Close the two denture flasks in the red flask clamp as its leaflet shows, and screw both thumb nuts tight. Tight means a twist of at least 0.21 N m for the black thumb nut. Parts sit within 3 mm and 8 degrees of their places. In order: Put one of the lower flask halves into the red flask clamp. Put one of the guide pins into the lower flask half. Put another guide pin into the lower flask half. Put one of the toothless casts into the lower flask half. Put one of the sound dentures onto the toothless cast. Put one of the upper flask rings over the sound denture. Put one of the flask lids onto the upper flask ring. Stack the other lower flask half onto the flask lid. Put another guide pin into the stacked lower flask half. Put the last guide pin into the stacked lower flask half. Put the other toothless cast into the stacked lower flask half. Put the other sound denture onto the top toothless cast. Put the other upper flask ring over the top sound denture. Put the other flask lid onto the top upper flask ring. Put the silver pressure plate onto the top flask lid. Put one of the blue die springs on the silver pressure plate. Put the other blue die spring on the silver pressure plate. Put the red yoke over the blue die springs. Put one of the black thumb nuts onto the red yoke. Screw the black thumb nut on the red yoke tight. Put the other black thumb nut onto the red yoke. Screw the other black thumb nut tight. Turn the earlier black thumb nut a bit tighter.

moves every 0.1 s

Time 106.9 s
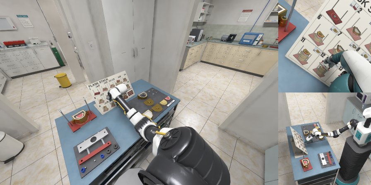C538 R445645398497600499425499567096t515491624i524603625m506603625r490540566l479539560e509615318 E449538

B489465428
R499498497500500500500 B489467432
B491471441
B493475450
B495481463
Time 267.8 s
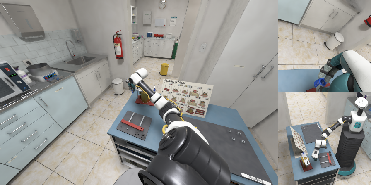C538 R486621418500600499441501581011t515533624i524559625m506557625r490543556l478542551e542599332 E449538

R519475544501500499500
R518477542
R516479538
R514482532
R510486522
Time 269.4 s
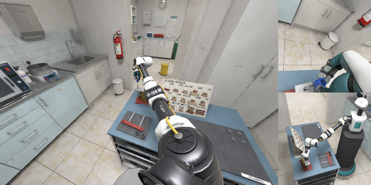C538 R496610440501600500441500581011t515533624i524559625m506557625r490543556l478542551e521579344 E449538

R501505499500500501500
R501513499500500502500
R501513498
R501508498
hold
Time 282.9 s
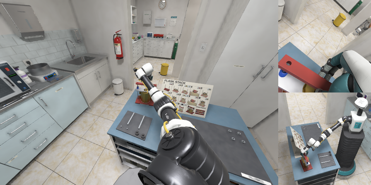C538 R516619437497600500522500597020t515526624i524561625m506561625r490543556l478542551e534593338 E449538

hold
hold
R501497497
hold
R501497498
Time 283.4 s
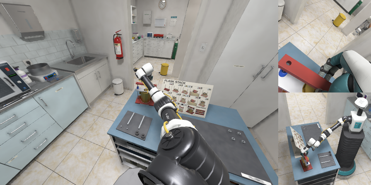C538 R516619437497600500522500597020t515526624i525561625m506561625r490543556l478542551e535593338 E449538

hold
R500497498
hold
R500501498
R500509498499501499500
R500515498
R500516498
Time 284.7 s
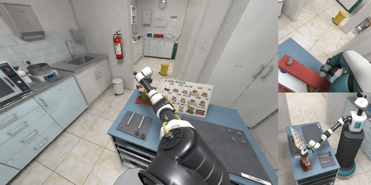C538 R516627437499600499523501597020t515526624i525561625m506561625r490543556l478542551e533595337 E449538

Rt500499500i500499500m500499500
Rt500498500i500502500m500502500
Rt500497500i500504500m500504500
Rt500492500i501512500m500512500r500499502l500499501
Ri500511500r501497503l501497503
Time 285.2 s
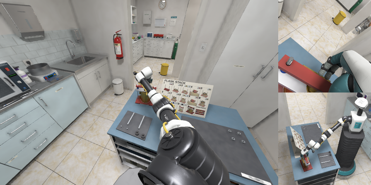C538 R516626437499600499523501597036t515519624i525569625m506570625r490542557l478541552e533595337 E449538

Rt500498500i499508500r500499505l501498505
Rr500499503l501499503
R500491498t500503500r500501505l500500502
R500477498r500499505l500500502
R499471495
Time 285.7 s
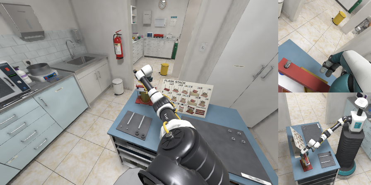C538 R516621437499600499523501597040t515519624i524574625m506574625r490541564l478539557e533594337 E449538

R496474490500499500500r500500502l501500502
R490486481500498500500r500500501
R483498469500497500500l501500502
R478510460500496500500
R475515455500496500500l500500501
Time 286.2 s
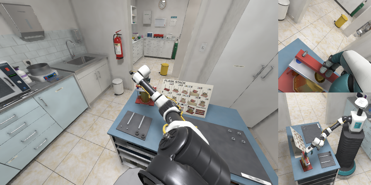C538 R508619423499600500519500598040t515520624i524574625m506574625r490540566l479539559e542597334 E449538

R473518453499495500500
R472519452499495501500
R474519452499495501500
R477519452499495500500
R481520450500495500500
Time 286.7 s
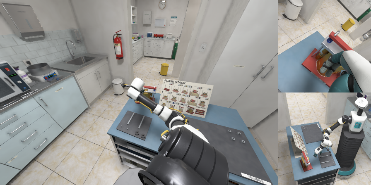C538 R495630398499600500510500600040t515520624i524574625m506574625r490540566l479539559e550607323 E449538

R486521449500495500500
R493521448499495500500
R500520448499495500500
R507520448499495500500
R512520448499496500500
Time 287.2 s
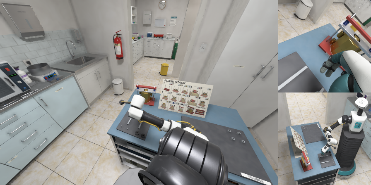C538 R495641370499600500501500600040t515520624i524574625m506574625r490540566l479539559e562614309 E449538

R515519449500496500500
R515519450500495500500
R515519450499495500500
R515519450499495500500
R513517455500496500500
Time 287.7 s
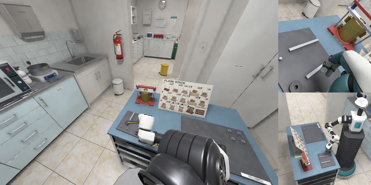C538 R504652344499600500492500600040t515520624i524574625m506574625r490540566l479539559e579612288 E449538

R510514464500497499500
R506509476
R502504489499499500500
hold
hold
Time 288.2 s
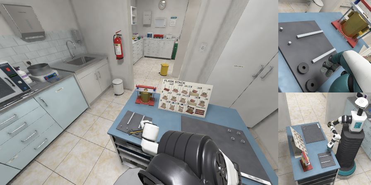C538 R507655336499600500490500599040t515520624i524574625m506574625r490540566l479539559e581614273 E449538

hold
hold
hold
R496500500
hold
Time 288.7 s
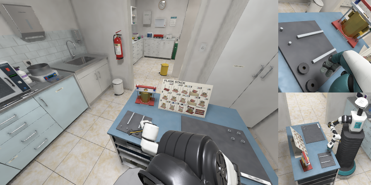C538 R507656336499600499490500599040t515520624i524574625m506574625r490540566l479539559e580615272 E449538

R496500500
hold
hold
R500515500501500499500
R500530501
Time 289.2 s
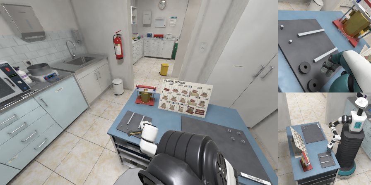C538 R507660336500600500490500599040t515520624i524574625m506574625r490540566l479539559e578617269 E449538

R499530500
R498522500
R498512500
R498503500500499500500
hold
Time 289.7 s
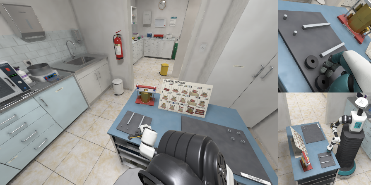C538 R507669336500600500489500599040t515520624i524574625m506574625r490540566l479539559e574621263 E449538

hold
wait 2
R499498500
hold
R499499501
hold
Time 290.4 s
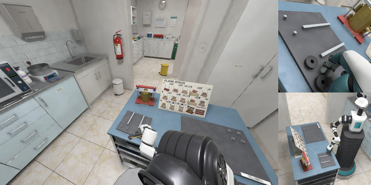C538 R507668337500600500489500599040t515520624i524574625m506574625r490540566l479539559e574620264 E449538

hold
Rt500505500i500496500m500495500
hold
Ri500496500m500495500
Rt500504500i500496500m500495500
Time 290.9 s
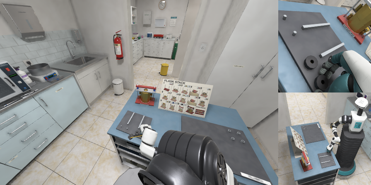C538 R507669337500600500489500599030t515524624i524570625m506569625r490540566l479539559e574620264 E449538

Ri500496500m500495500
Rt500504500i500496500m500495500
Rt500499500i500496500m500501500
Rt500501499i500501500m500499499
Rt501513497i499496499m500494498r500500499l500500499
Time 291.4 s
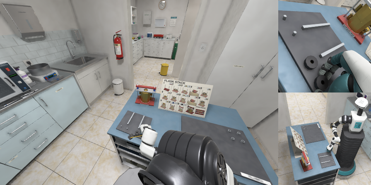C538 R507668337500600500489500599027t515525624i524567625m506566625r490540566l479539559e574620264 E449538

Rt502525493i498491497m500488496r500500497l501500497
Rt502522493i498490497
Rt501521493i499489497m499488495r500500497l501501497
Rr500500497
Rl500500498
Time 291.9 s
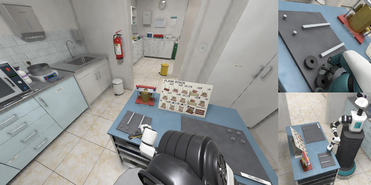C538 R507669337500600500489500599023t516528624i524566625m506566625r490540561l479540555e574620264 E449538

R498496499i498490497r500500497l500500498
R498485499
R498472500r500501497l500501498
R494460501
R489454502500499499500
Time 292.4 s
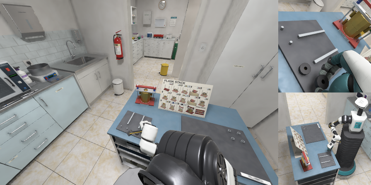C538 R506655337500600500489500599023t516528624i524566625m506566625r490541558l479540552e577618270 E449538

R482455503500497499500t501523493i499489497m500487495r500501498l500501499
R474461504500495499500t501525491i498488496m500486494
R465472507500493500500t502527490i498487496m500485494r499501499l500501499
R458481511500490500500r499501499
R456485519500487500500
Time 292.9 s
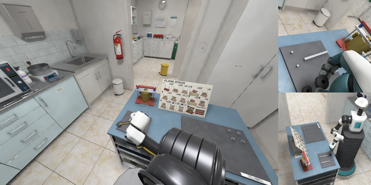C538 R490640341500600500476500597023t515528624i524566625m506565625r490542556l478542551e556630277 E449538

R458484527500485500500
R466483535500483500500t502528490i498487496r500501500
R473482539500482500500t502529489i498486496m499484493
R480481541500481500500
R483480542500481501500
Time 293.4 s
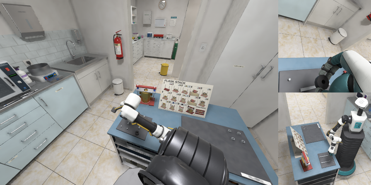C538 R475632359501600500448501585023t515528624i524565625m505565625r490543556l478542551e548624304 E449538

R485480542500482501500
R485481542500482501500
R485481544500482501500
R486481544501482501500
R491481545501481501500
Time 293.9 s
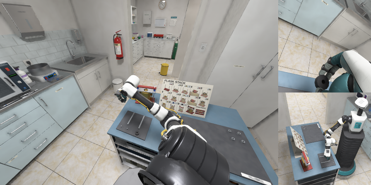C538 R467621385501600500420500560023t515528624i523565625m505565625r490543556l478542551e544609325 E449538

R497481546501482501500
R506482548500483501500
R514483547500484500500
R522484545501485500500
R526486539501487500500
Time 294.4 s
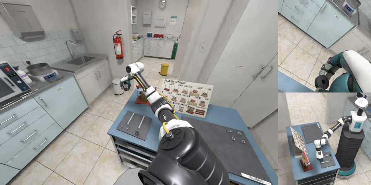C538 R472614408500600499406500535023t515528624i524565625m505565625r490543556l478542551e531595337 E449538

R526489530501490500500
R521492521501494500500
R512495510501497500500
hold
hold
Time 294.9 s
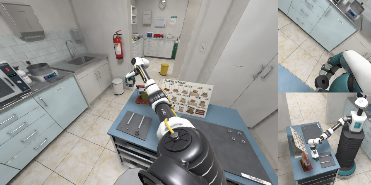C538 R481611419500600500403500524023t515528624i524565625m505565625r490543556l478542551e525585342 E449538

hold
hold
R501497497
hold
R501498497
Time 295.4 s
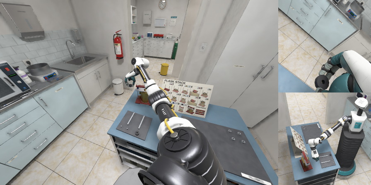C538 R481611419500600500403500525023t515528624i524565625m505565625r490543556l478542551e526585342 E449538

R501498497
hold
hold
B501500498
B506499487
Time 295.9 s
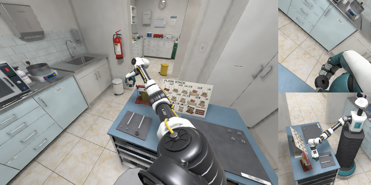C538 R481610418500600500403500525023t515528624i524565625m505565625r490543556l478542551e526586342 E449538

B512497470
B519495455
Rt501528489i498486495 B524494444
B527493436
B527492435
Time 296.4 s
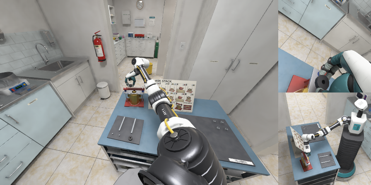C538 R481611419500600500403500525022t514528624i523565625m505565625r490543556l478542551e526585342 E449538

B525493439
B521494447
B516496460
B509498477
hold
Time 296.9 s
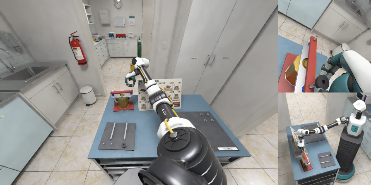C538 R481611418500600500403500525023t514528624i523565625m505565625r490543556l478542551e527586341 E449538

hold
hold
hold
hold
R499507500
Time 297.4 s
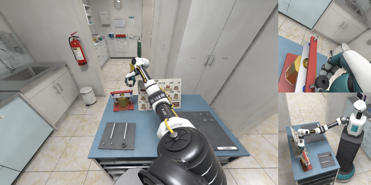C538 R481611419500600500403500525023t514528624i523565625m505565625r490543556l478542551e526585342 E449538

R498514500501500501500
R499514499t504529490
R500510498
R500507497
R500506497
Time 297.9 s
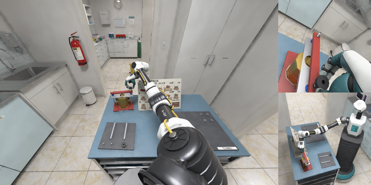C538 R481618419499600501403499525023t515527624i523565625m505565625r490543556l478542551e527588341 E449538

hold
hold
hold
hold
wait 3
R501497498
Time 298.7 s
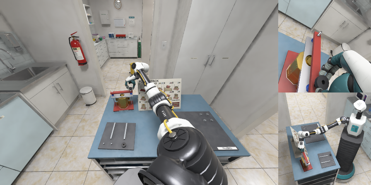C538 R481619419499600501403499525023t515527624i523565625m505565625r490543556l478542551e527588341 E449538

hold
hold
R500498498
R500502498
R500508498
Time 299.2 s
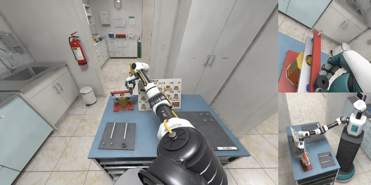C538 R481620419499600501403499525023t515527624i523565625m505565625r490543556l478542551e527589341 E449538

R500509499500510500500
R500504499500526500500
R500500499500537500500t501530489
R500500499500543501500
R500500499500545501500
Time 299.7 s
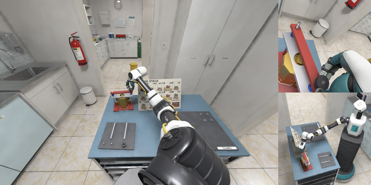C538 R481622419499600501432499573022t514527624i523565625m505565625r490543556l478542551e534597336 E449538

R500500499500548501500
R500500499499552500500
R500500499500542500500
R500500499500521500500
R500500499500506499500
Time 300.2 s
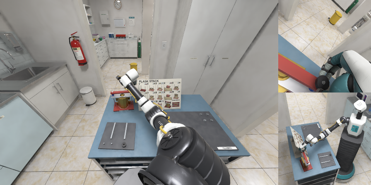C538 R481622419498600501490499599022t513527624i523564624m505565625r490543556l478542551e523605331 E449538

hold
hold
Rt505530489i498488496
Rt502516496i499494498m500492497
Rt499500500i501500500m500499500
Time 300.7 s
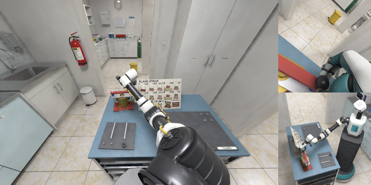C538 R481622419499600501490499599023t514527624i523565625m505565625r490543556l478542551e522605331 E449538

Rt499498500i500502500m500502500
Rt500496500i500504500m500504500
Rt500494499i500507500m500507500r500499502l500499501
Rt501495499r500500504l501497503
Rt501498500i500503501m501503500r500499504l500499504
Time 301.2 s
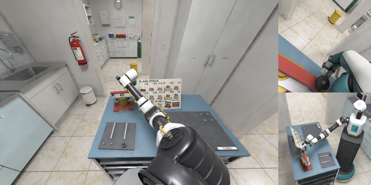C538 R481622419499600501490499599038t514520624i524572625m505572625r490542559l478540553e522605330 E449538

Rr500497504l500499503
R495497501r500498504l500501504
R486497506499500499500t501501500r500499505
R483497500r500501503
R490497485r500500502l500500501
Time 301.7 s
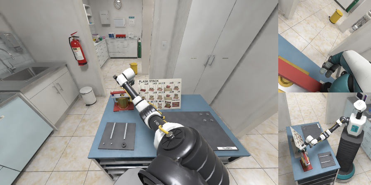C538 R476622419500600499490501599037t515520624i524572626m506573625r490541565l478540558e515604331 E449538

R510498481r500500501
R533498491
R537498506l501499501
R521498517m499494499
R493498516i499496499m500499500
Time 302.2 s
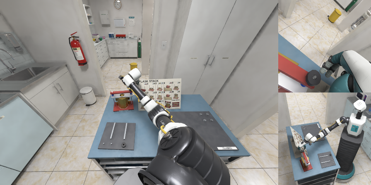C538 R486622421500600500490500599037t515521624i524573626m506572625r490540566l479539559e526604331 E449538

R467498506l500500501
R464498491i500501500
R478497479t505505500i500501500
R507499481t503504500
R534499492t501501500
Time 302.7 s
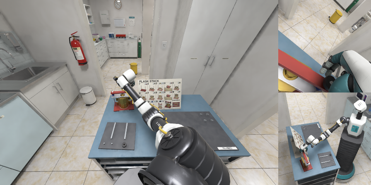C538 R478622416500600500490500599037t515521624i524573625m507574625r490540566l478539560e520607329 E449538

R538498506
R521498517m499494499
R493498517i499496500
R466497505i500499500
R464497491
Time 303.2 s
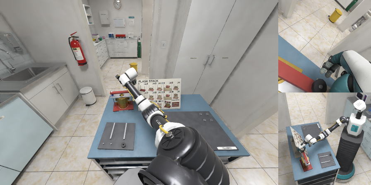C538 R478622421500600499490501599041t511516624i523572625m506572625r490540566l478539560e517603332 E449538

R479497480m500501500
R507499481t503504500
R534499492t500501500
R538498506
R520498517m499494499
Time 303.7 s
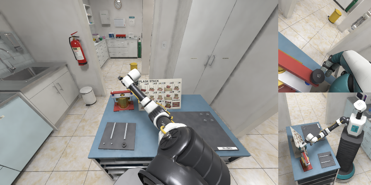C538 R485622418500600500490500599039t515521624i524576626m506574625r490540566l478539560e528605330 E449538

R492498516i499496500m500498500
R466497506i500499500
R464498491
R478498479t506504500
R507499481t503504500
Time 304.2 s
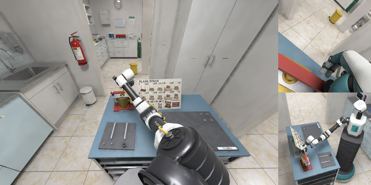C538 R476622417500600500490500599037t515520624i524572625m506572625r490540566l478539560e517605330 E449538

R534498492t501501500
R538497507
R521498517
R493498516
R466498505
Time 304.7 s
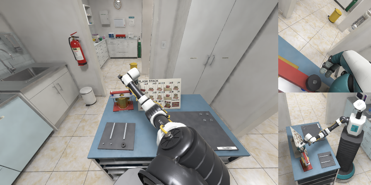C538 R482622422500600499490501599038t513520624i524572625m507572626r490540566l478539560e522603332 E449538

R464498491
R478498480
R507499481
R534499492
R538497506
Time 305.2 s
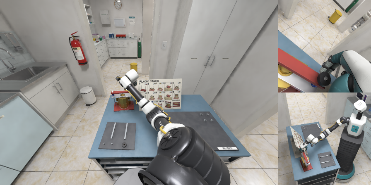C538 R484622417500600500490500599040t515521624i525576626m507575626r490540566l478539560e525606330 E449538

R521498517
R493498516
R466498506
R463498491
R478497479
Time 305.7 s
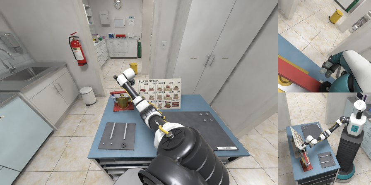C538 R476622419500600499490500599038t514519624i524572625m507572626r490540566l478539560e516604331 E449538

R501498484t503504500
R518499499t500501500
R520498508
R512498505
hold
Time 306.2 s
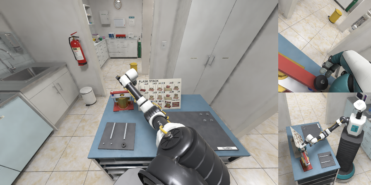C538 R481622419500600500490500599036t515521624i524572625m507572626r490540566l478539560e521605330 E449538

hold
hold
hold
hold
R501499500
